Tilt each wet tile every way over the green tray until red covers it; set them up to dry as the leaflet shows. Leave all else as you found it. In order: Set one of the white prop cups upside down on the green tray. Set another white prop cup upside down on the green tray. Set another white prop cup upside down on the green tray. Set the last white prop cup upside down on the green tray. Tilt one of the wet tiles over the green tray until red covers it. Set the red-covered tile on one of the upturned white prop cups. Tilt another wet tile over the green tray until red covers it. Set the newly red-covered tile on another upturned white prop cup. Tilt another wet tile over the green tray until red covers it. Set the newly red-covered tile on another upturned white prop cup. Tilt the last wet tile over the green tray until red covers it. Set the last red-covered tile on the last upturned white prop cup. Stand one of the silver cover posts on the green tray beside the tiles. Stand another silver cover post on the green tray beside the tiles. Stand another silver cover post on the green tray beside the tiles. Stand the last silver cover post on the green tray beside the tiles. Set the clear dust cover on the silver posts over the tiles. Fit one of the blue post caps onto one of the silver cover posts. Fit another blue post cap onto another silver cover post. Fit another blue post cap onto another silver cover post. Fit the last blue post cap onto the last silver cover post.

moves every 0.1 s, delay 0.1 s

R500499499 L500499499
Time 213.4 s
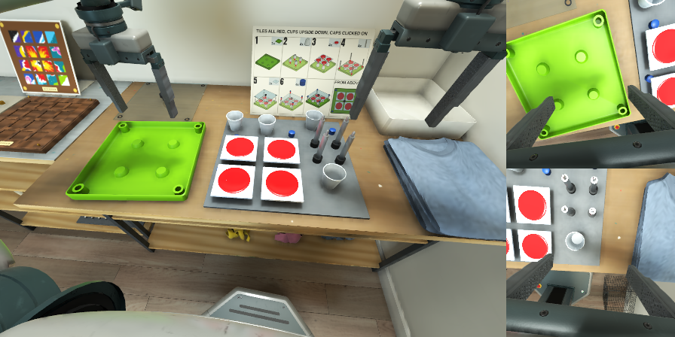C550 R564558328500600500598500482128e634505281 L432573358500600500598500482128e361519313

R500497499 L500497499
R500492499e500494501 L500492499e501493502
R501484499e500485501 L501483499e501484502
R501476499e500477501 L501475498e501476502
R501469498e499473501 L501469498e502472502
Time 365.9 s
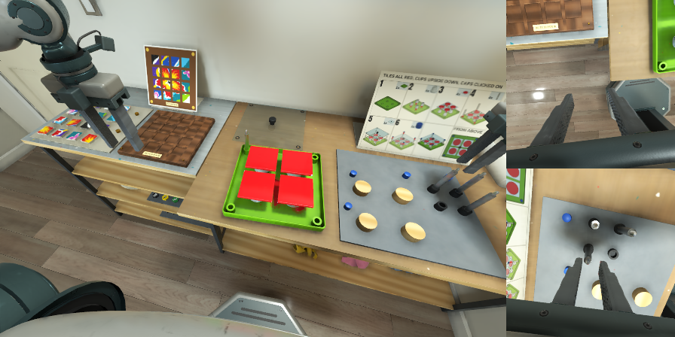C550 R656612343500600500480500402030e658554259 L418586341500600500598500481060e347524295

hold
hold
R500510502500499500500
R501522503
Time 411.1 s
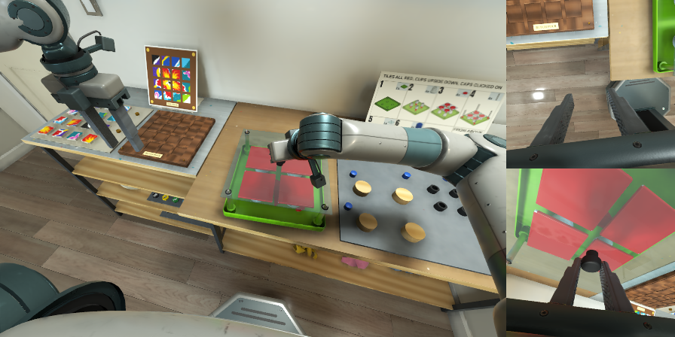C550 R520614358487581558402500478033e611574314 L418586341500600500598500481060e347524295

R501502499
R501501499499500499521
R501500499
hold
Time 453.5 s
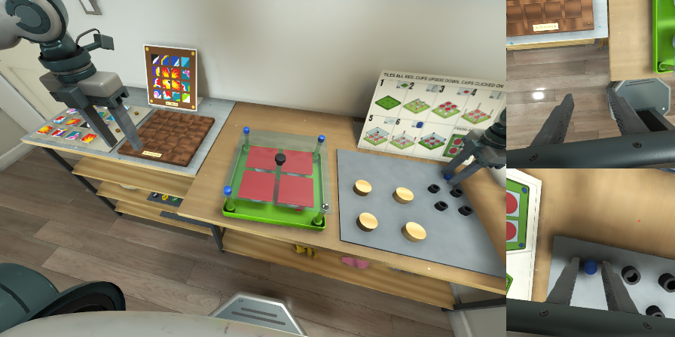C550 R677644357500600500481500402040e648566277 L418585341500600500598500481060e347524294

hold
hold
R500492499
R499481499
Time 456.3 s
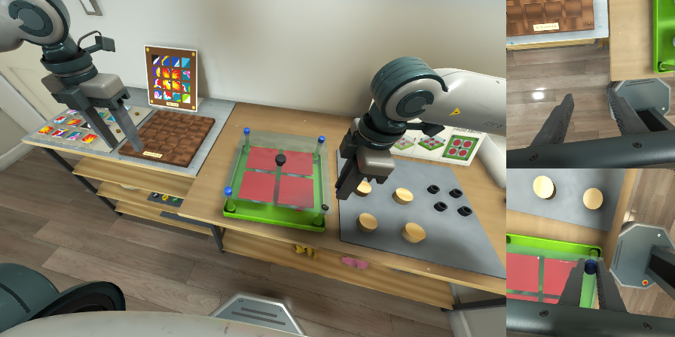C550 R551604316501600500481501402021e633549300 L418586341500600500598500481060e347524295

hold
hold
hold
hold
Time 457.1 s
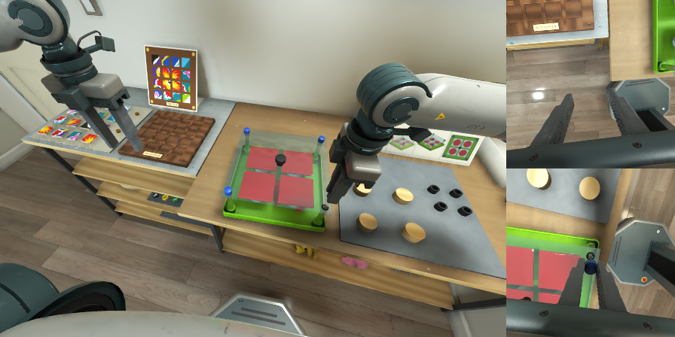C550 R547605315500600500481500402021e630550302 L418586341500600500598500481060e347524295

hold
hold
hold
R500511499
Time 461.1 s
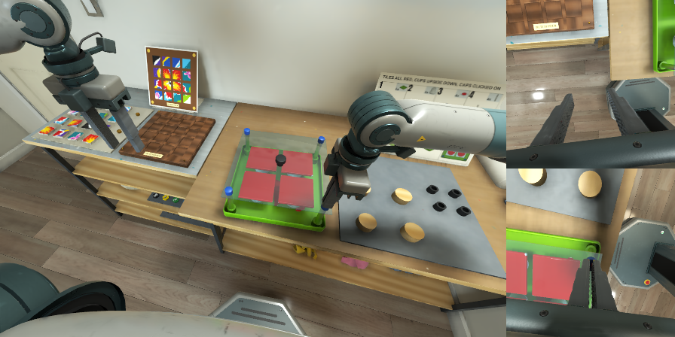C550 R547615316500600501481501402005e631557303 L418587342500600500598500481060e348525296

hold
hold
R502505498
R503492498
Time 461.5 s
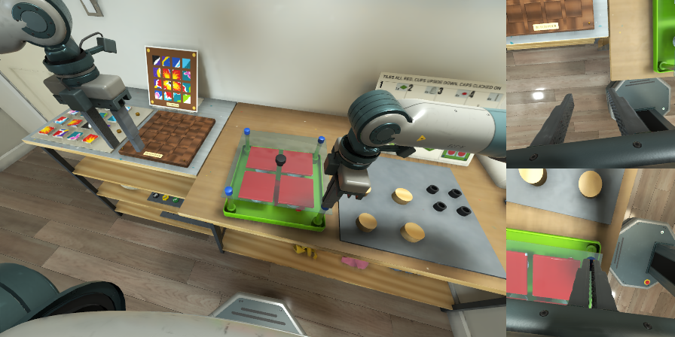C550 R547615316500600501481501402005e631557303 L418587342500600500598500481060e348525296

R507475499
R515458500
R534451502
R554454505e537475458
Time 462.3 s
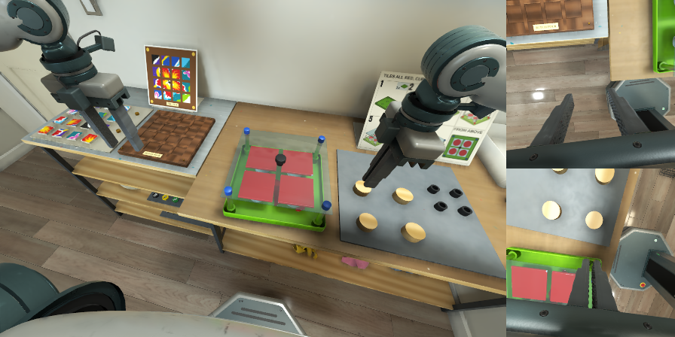C550 R569593318499600500481500402020e645544284 L418586341500600500598500481060e347524295

R556479506e521488460
R540493504e514498473
R523501502e507501486
Re503502495
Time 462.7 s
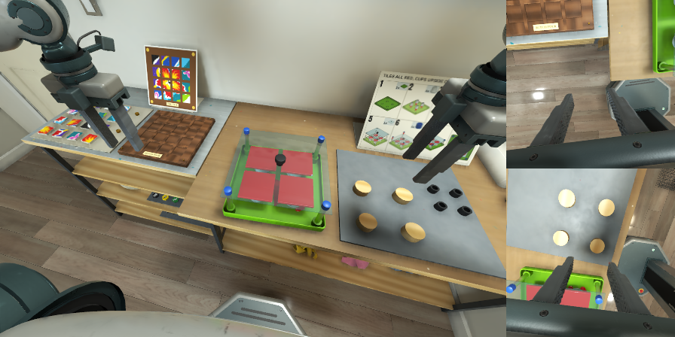C550 R590585320499600500482500402060e653540269 L418586341500600500598500481060e347524295

hold
hold
hold
hold
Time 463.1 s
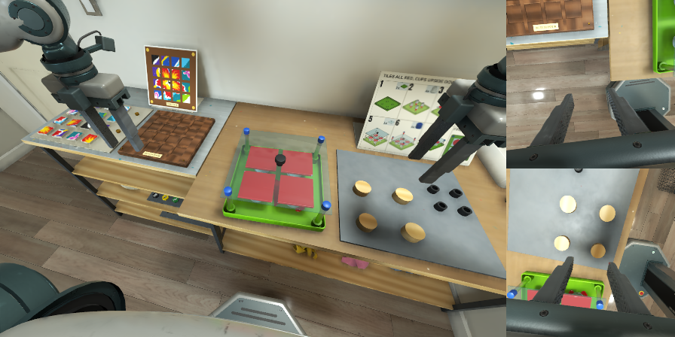C550 R592586321500600500481500402060e654541267 L418586341500600500598500481060e347524295

hold
hold
hold
hold
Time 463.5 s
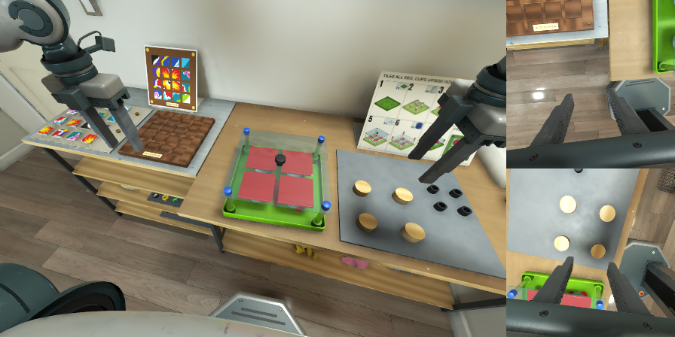C550 R592586321500600500481500402060e654541267 L418586341500600500598500481060e347524295

hold
hold
hold
hold
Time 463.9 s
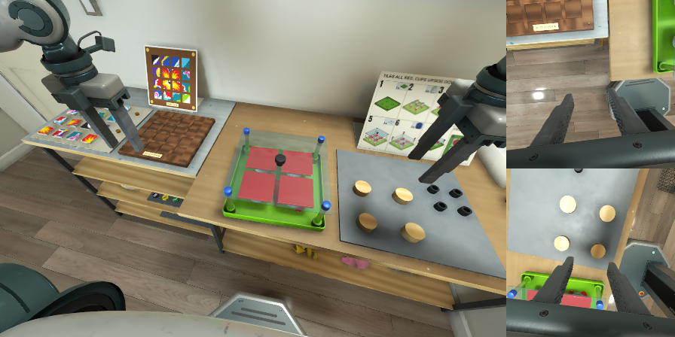C550 R592586321500600500481500402060e654541267 L418586341500600500598500481060e347524295

hold
hold
hold
hold
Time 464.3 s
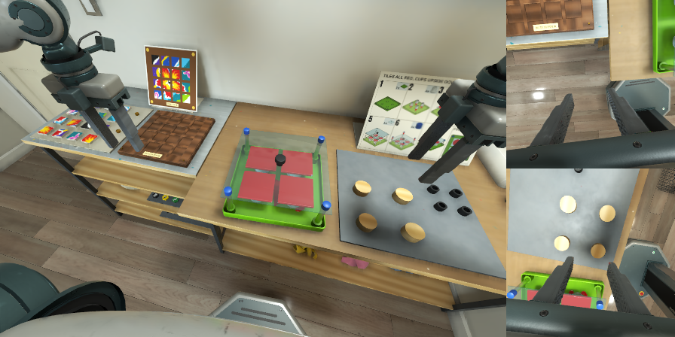C550 R592586321500600500481500402060e654541267 L418586341500600500598500481060e347524295

hold
hold
hold
hold
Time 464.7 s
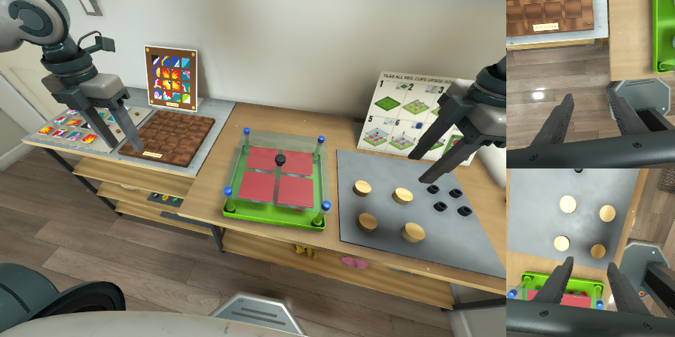C550 R592586321500600500481500402060e654541267 L418586341500600500598500481060e347524295

done
